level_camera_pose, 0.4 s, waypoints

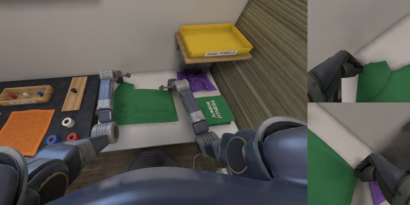R 120 668 490, 0 100 6, -11 -6 99, 0, tips 16 40 125, 22 52 126, 3 47 125, -13 47 121, -28 49 109. L -243 641 542, -1 100 6, 11 6 -99, 0, tips 14 -45 125, 23 -52 126, 5 -44 123, -12 -47 122, -28 -49 109. Base. Head -6 60. Camera 1496, 0 87 50, 100 0 0
R530667372500600506489494599000t500500500i500500500m500500500r500500500l500500500 L439660386499600506511506401000t500500500i500500500m500500500r500500500l500500500 B500500500 E500500

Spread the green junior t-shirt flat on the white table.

R530664370499599512489488599001t507545471i497472485m503488492 L440650379498599512510513401000t508455472i495529485m500509494r500499500
